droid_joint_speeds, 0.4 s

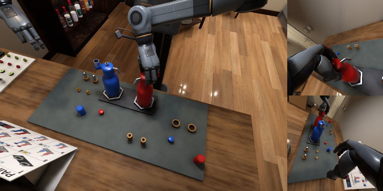R joints 93 102 -83 89 137 -75 -54, 532 -430 307, 0 0 -100, 51 86 0, 68, tips 17 4 123, 27 89 125, 6 89 124, -13 40 67. L joints 112 53 -96 125 81 -94 132, 513 57 241, 0 1 -100, -76 -65 -1, 49, tips 17 -13 124, 26 -79 125, 6 -78 125, -13 -40 66. Torso joints 719. Base. Camera 910 147 704, -54 -13 -83, -28 96 4

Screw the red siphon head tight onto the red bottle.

[0.00, 0.00, 0.00, 0.00, 0.00, 0.00, 0.00, 0.29, 0.000, 0.000, 0.000, 0.000, 0.000, 0.000, 0.000, 0.000, 0.000, 0.000, 0.000, 0.000, 0.00, 0.00, 0.00, 0.00, 0.00, 0.00, 0.00, 0.69, 0.006, -0.076, -0.018, -0.004, 0.040, -0.008, 0.000, 0.038, -0.010, 0.000, 0.000, -0.010, 0.000, 0.000, 0.000, 0.000]
